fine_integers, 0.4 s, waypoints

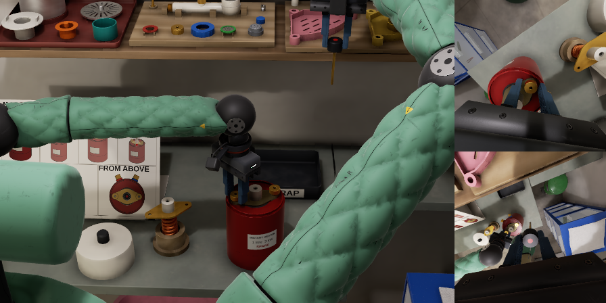R 879 -375 526, 0 1 -100, 0 -100 -1, 30. L 767 -180 189, 0 0 -100, 61 79 0, 34. Camera -481 -396 1182, 81 15 -57, 17 -98 -2
87930,-37469,52609,-31347,26,38,3045,76692,-18035,18863,-10117,-29732,19,3382

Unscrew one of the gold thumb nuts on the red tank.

87939,-37482,52628,-31392,-22,32,0,76632,-17955,18912,-21900,-22465,-35,3382
